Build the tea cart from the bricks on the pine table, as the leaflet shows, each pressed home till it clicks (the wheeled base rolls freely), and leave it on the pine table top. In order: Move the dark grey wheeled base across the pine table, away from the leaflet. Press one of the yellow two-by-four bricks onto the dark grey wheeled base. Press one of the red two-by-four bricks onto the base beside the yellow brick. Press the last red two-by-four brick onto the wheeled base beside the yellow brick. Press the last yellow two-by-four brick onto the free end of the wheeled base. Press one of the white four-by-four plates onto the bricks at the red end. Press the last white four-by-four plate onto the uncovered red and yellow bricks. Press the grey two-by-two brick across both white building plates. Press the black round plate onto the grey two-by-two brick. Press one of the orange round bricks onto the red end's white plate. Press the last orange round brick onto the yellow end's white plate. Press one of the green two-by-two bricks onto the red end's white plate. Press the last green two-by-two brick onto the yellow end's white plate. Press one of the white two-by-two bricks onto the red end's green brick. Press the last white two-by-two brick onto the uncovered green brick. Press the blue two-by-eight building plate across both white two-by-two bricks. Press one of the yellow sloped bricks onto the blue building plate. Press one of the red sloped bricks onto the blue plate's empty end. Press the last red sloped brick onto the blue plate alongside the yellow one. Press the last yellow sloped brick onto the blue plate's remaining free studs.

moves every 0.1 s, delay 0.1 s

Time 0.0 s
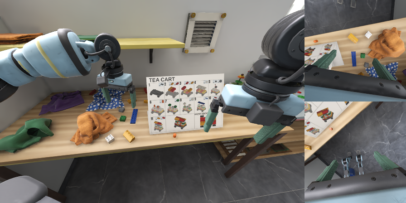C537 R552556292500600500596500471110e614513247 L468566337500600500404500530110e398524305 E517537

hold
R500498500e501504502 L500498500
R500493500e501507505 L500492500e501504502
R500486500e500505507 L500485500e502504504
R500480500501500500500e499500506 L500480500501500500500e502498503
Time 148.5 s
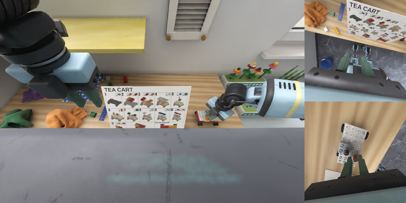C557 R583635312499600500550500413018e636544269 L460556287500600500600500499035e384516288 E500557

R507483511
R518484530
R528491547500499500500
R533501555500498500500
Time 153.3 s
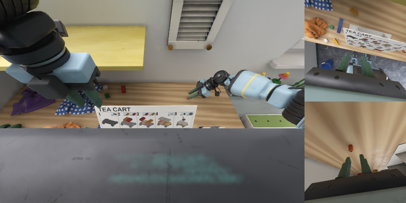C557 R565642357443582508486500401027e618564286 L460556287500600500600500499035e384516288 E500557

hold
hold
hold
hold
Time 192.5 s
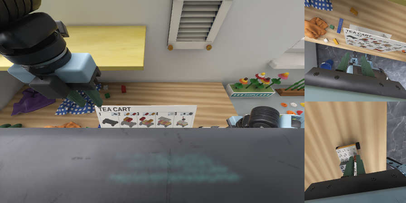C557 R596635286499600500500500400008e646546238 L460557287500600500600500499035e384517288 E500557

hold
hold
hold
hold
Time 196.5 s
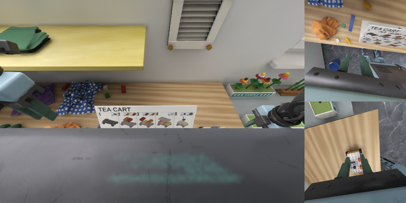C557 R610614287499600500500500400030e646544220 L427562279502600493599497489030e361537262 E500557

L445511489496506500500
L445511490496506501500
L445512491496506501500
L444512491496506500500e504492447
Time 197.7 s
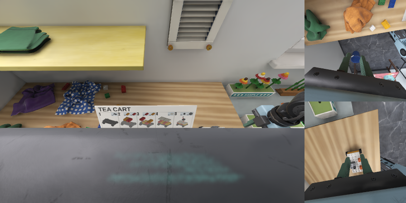C557 R610614287499600500500500400030e646544221 L356580268495596472591493459030e359521206 E500557

L450528496492519503500e495506513
L460537497490526503500
L474542500489531503500
L501545506490532502500
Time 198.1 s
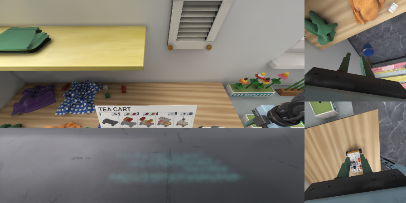C557 R610614287499600500500500400030e646544221 L337593266481591464574489433030e358522211 E500557

L526541512493530500500
L541536517496524498500
L546531520499518498500
L547527522501514497500
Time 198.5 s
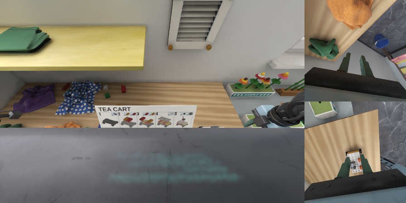C557 R610614287499600500500500400030e646544221 L347610271467588466543482411030e355527219 E500557

L546524524501511496500
L546523527502508496500
L546523530503506497500
L545521532504504497500
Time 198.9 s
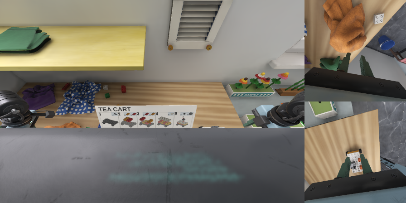C557 R610614287499600500500500400030e646544221 L367620282466590473528483406030e354538231 E500557

L544521534504503496500
L542520535504502495500e510532537
L540519537505501496500e513528538
L538517541505500496500
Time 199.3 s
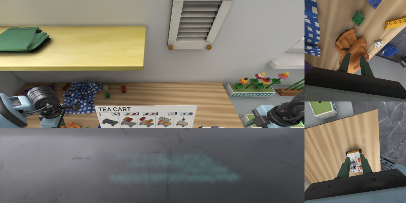C557 R610614287499600500500500400030e646544221 L386629296471593480523487404030e356554246 E500557

L537518542505499496500
L535517544506498495500
L533516545506497495500
L530514547506497495500
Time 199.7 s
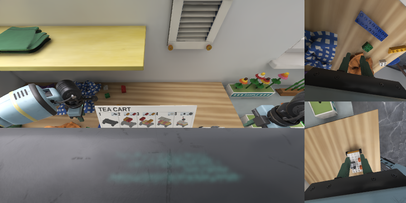C557 R610614287499600500500500400030e646544220 L402636315477596487525492403030e365566262 E500557

L528513549506496495500
L525512552506495494500
L522510553506495494500
L517508555506495494500
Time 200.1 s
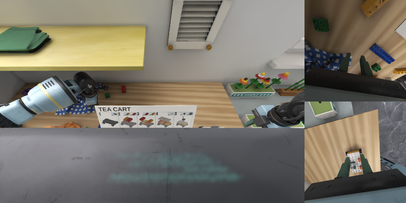C557 R610614287499600500500500400030e646544221 L413641333485598492530497405030e376574275 E500557

L511505557505494493500
L503501555505494492500
L498498551504495492500
L496503533503497495500
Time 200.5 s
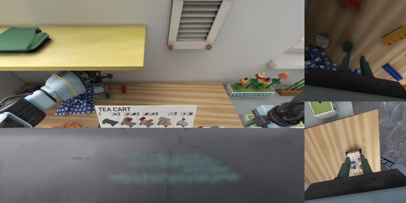C557 R610614287499600500500500400030e646544220 L418643359497600498539500408030e390576288 E500557

L497509515
L497508503
R500500500
hold
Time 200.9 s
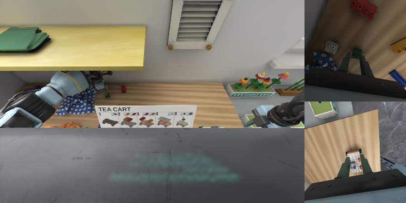C557 R610614287499600500500500400030e646544221 L417646365500600500540500408030e396576292 E500557

hold
hold
hold
hold
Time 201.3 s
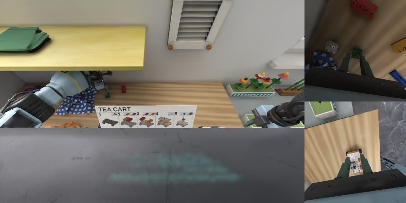C557 R610614287499600500500500400030e646544221 L417646365500600500540500408030e396576292 E500557

L501504498
L503507497500500499500
L502507497
L501505500
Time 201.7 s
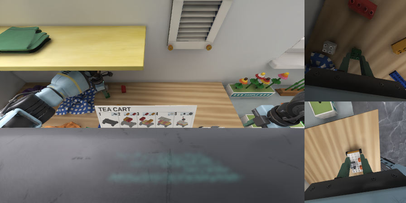C557 R610614287499600500500500400030e646544221 L418648365500600500540500408030e396577292 E500557

L500505500
L500506500
L500504500
hold
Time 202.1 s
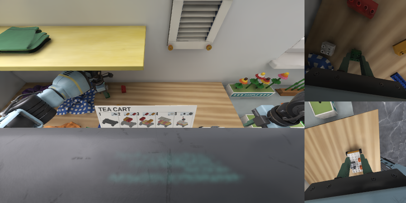C557 R610614287499600500500500400030e646544221 L418650365501600500540500408030e396578292 E500557

hold
L500501500500500500480
hold
hold
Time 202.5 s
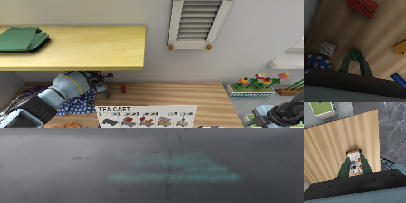C557 R610614287499600500500500400030e646544221 L418650365501600500540500408025e397578292 E500557

hold
L499497497
L498490492
L496486479
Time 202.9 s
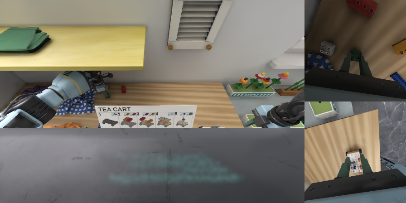C557 R610614287499600500500500400030e646544220 L417649363500600500540500408025e396578291 E500557

L492487461500501500500
L488489446500502500500
L486491438500503500500
L485494434499503500500
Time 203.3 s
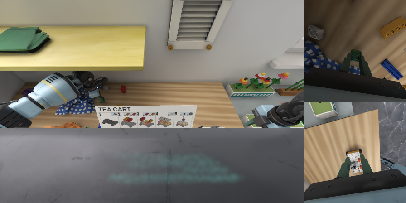C557 R610614287499600500500500400030e646544221 L414643346500600501538501408025e381576280 E500557

L485495434499503499500
L485494433499503499500
L486494433499503500500
L486495433499503500500
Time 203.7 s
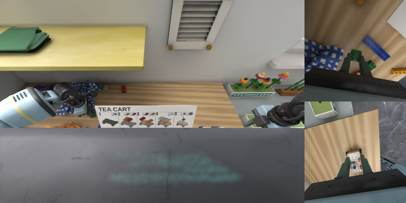C557 R610614287499600500500500400030e646544221 L407641318500600501534501406025e364568259 E500557

L486495434499503500500
L485495434500503500500
L486495436500503500500
L488495443499502499500
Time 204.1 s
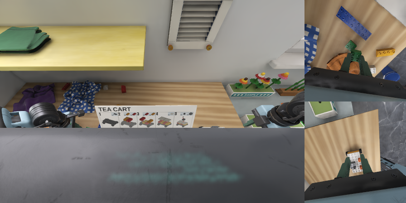C557 R610614287499600500500500400030e646544221 L402639293500600501531501405025e355552240 E500557

L492496459499502499500
L495498476
L497499490
hold
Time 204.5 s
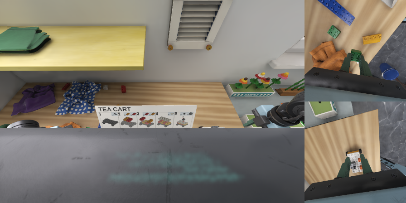C557 R610614287499600500500500400030e646544221 L397638274501600501528501404025e354537230 E500557

hold
hold
hold
B499497500
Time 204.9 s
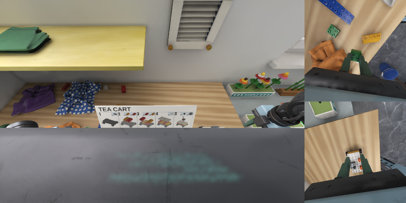C557 R610614287499600500500500400030e646544221 L397637274501600500528500404025e354536229 E500557

B497492500
B495487500
B493483500
B492479500
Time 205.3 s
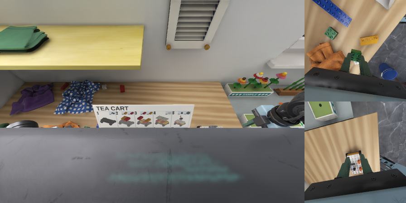C557 R610614287500600500500500400030e646544221 L397638274501600500528500404025e353536230 E500557

B490476500
L501500500 B489472500
B488469500
B487467500
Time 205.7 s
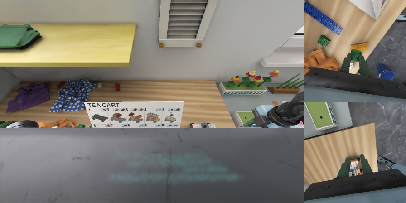C557 R610614287500600500500500400030e645544221 L398638274501600500528500404025e352536230 E500557

B486465500
B485463501
B485462501
B485462500
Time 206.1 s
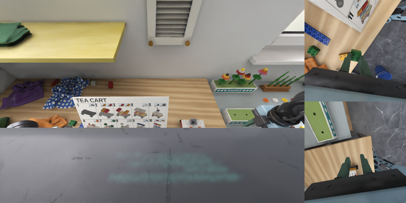C557 R610614287500600500500500400030e647544220 L397638274501600500528500404025e354536229 E500557

B485462500
B486463500
B486464500
B486466500
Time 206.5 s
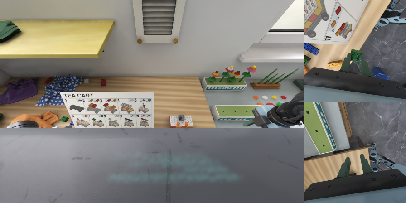C557 R610614287499600500500500400030e644544221 L397638274500600500528500404025e352536230 E500557

B487468500
B489471500
B490474500
B491477500
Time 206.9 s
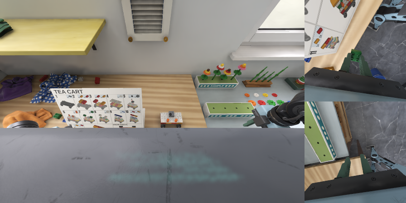C557 R610614287499600500500500400030e645544221 L397637274500600501528500404025e352536230 E500557

B493481500
B495486500
B496490501
B497494501
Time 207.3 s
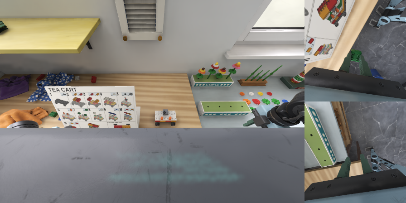C557 R610614287499600500500500400030e645544221 L397637274500600501528500404025e353536230 E500557

hold
hold
hold
hold
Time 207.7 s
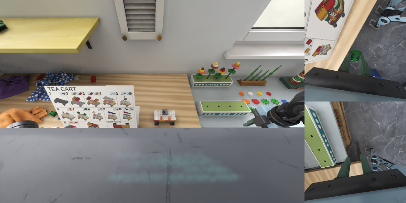C557 R610614287499600500500500400030e646544221 L397638274500600500528500404025e354536229 E500557

hold
hold
L505498503497500504500
L511496508495500508500
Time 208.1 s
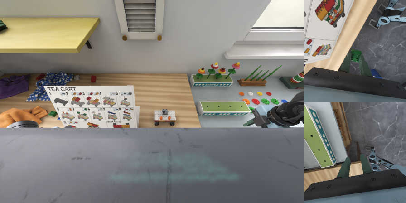C557 R610614287499600500500500400030e646544221 L397637274500600500528500404025e354536230 E500557

L520492512492500512500
L526489514491500515500
L533486514490500517500e519563553
L540484514490500517500e531560564
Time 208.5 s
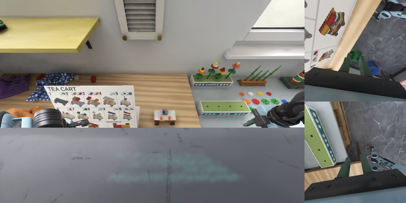C557 R610614287499600500500500400030e646544221 L407634279482598488528494404025e355553240 E500557

L543482513492500515500e538545567
L543483510495500511500e539525562
L543484507496500508500e538505562
L545483506498500506500e541492561
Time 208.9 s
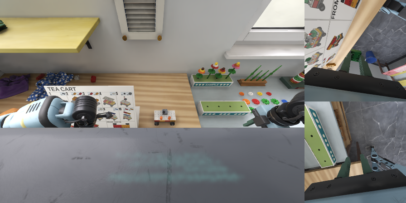C557 R610614287500600500500500400030e646544221 L425626284463591479530490405025e370573267 E500557

L548482506499500505500e545486558
L550482506e548481552
L551483507501500500500e549476546
L552484508502500499500e550470541
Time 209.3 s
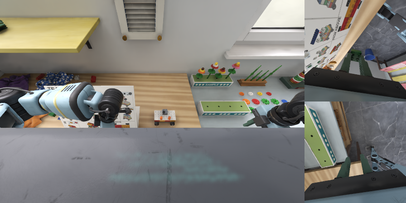C557 R610614287500600500500500400030e646544221 L443620286457588478530491405025e389567292 E500557

L552484510503500498500e551464535
L552484512503501497500e550460528
L551486516503502496500e549458522
L550490520503502495500e545467515
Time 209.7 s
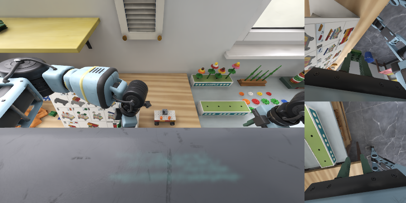C557 R610614287499600500500500400030e646544221 L468612291459590483529495404025e411553307 E500557

L549493525503504494500
L548498530504506492500
L545506533504508490500
L541515535504510487500
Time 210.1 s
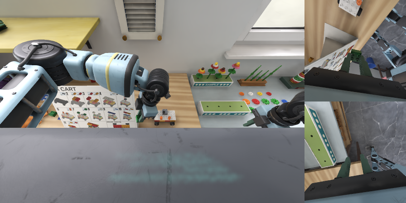C557 R610614287499600500500500400030e646544221 L489610302467594489522497402025e429544312 E500557

L538524535504512484500
L534532531504513480500
L528535524504512479500
L516529514503507486500
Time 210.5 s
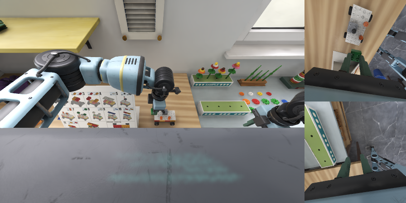C557 R610614287499600500500500400030e646544220 L505620315490599498504498400025e435550312 E500557

L506521505502503493500
L502511501
hold
hold
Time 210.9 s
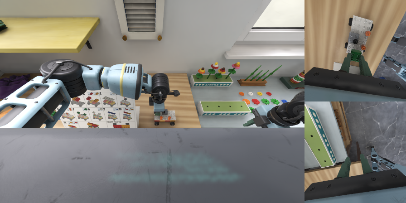C557 R610614287499600500500500400030e646544221 L509628318500600500500500400025e433557311 E500557

hold
hold
hold
hold
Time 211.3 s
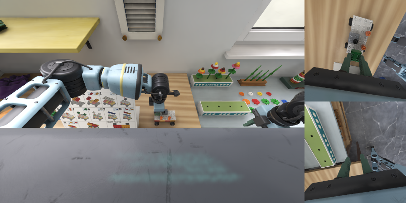C557 R610614287499600500500500400030e646544221 L508628318500600500500500400025e433557311 E500557

hold
hold
L499505500
L499510500499501500500
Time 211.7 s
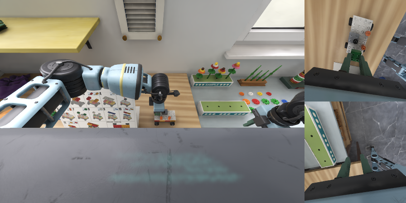C557 R610614287499600500500500400030e646544221 L508628318499600500500500400025e433557311 E500557

L500513501
L500512501
L500509500
L500506499
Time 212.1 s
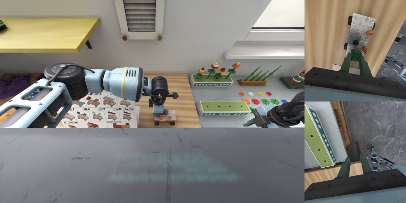C557 R610614287499600500500500400030e646544220 L508633318499600499499499400025e433559310 E500557

L500504500
L500504500
L500506500
L500509500
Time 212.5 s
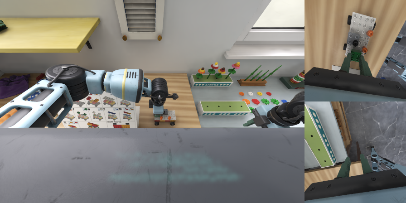C557 R610614287499600500500500400030e646544221 L508634318500600500499500400025e433560310 E500557

hold
hold
L498507501
L497506501
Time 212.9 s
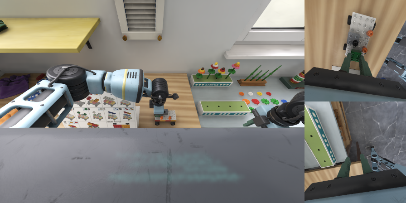C557 R610614287499600500500500400030e646544221 L509634318500600500499500400025e434561310 E500557

L498505501
hold
hold
hold
